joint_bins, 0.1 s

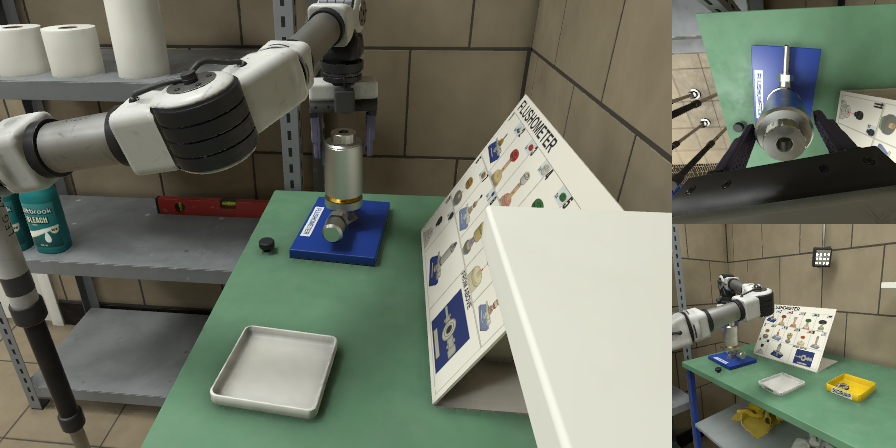R joints 12 100 -79 88 -80 100 -23, 704 297 166, 1 1 -100, 98 18 1, 80. Torso joints 565. Base. Camera 786 -557 477, -10 88 -47, 99 11 -1

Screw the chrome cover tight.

128 131 125 128 131 125 87 184 128 128 128 128
